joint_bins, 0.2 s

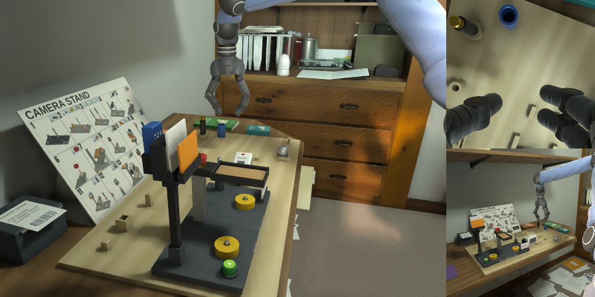R joints 22 135 -43 102 -71 37 -65, 303 -882 157, -5 0 -100, -83 56 4, 41, tips 0 -33 176, 15 31 178, -15 31 178. Torso joints 413. Base. Camera 913 -4 461, -51 -77 -39, -83 56 0

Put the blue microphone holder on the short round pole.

131 122 114 114 130 127 130 70 128 128 128 128 128 128 128 128 128 128 128 128 128
